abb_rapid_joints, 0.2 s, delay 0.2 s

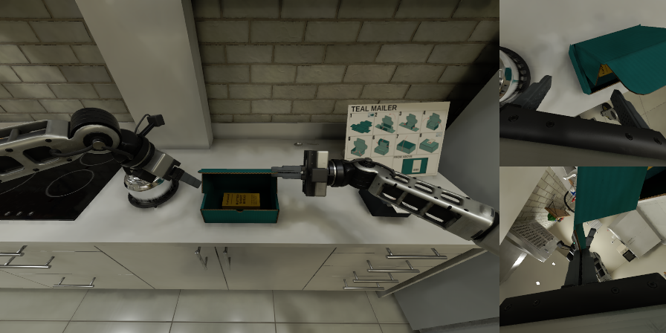R joints 46 54 -62 101 -25 43 31, 435 -66 1035, 8 100 -5, -56 1 -83, 2. L joints 82 65 -83 121 -100 62 26, 446 183 1006, 36 -35 -87, -55 -83 11, 100. Torso joints 446. Base. Head 0 41. Camera 124 0 1327, 75 0 -66, 0 -100 0
T_ROB_R: MoveAbsJ [46.4,53.9,-62.3,101.1,-24.9,43.3,30.8], vmax, fine, tool0;
T_ROB_R: g_MoveTo 1.8;
T_ROB_L: MoveAbsJ [82.0,64.6,-83.2,120.7,-99.7,62.1,25.6], vmax, fine, tool0;
T_ROB_L: g_MoveTo 99.6;
Set_torso [446.2];
Set_base [0.0,0.0,0.0];
Set_head [0.0,41.4];

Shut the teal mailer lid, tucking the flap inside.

T_ROB_R: MoveAbsJ [34.6,51.7,-53.5,101.4,-28.5,44.7,0.1], vmax, fine, tool0;
T_ROB_R: g_MoveTo 0.0;
T_ROB_L: MoveAbsJ [87.2,52.8,-83.7,101.3,-77.5,75.5,-20.2], vmax, fine, tool0;
Set_torso [443.0];
